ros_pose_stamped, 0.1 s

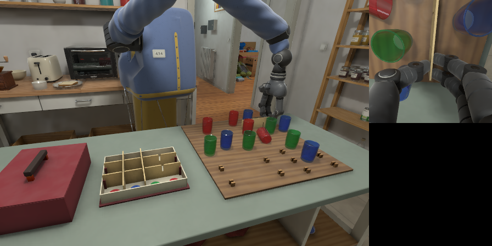R 616 322 53, 1 0 -100, -99 16 -1, 0, tips 0 -10 176, 15 11 177, -15 10 177. Base. Camera 1199 -387 404, -82 39 -42, 42 91 1
pose: {position: {x: 0.6161, y: 0.3223, z: 0.0533}, orientation: {x: -0.649, y: 0.761, z: -0.004, w: 0.002}}
gripper: {position: 0.0000}
thumb: {thumb_x: 0.0000, thumb_y: -0.0101, thumb_z: 0.1758}
index: {index_x: 0.0152, index_y: 0.0106, index_z: 0.1774}
middle: {middle_x: -0.0152, middle_y: 0.0099, middle_z: 0.1775}
base: {forward: 0.0000, left: 0.0000, turn_left: 0.000}

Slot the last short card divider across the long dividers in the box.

pose: {position: {x: 0.6166, y: 0.3208, z: 0.0803}, orientation: {x: -0.649, y: 0.761, z: -0.004, w: 0.002}}
gripper: {position: 0.0002}
thumb: {thumb_x: 0.0000, thumb_y: 0.0028, thumb_z: 0.1697}
index: {index_x: 0.0152, index_y: 0.0020, index_z: 0.1734}
middle: {middle_x: -0.0152, middle_y: 0.0001, middle_z: 0.1732}
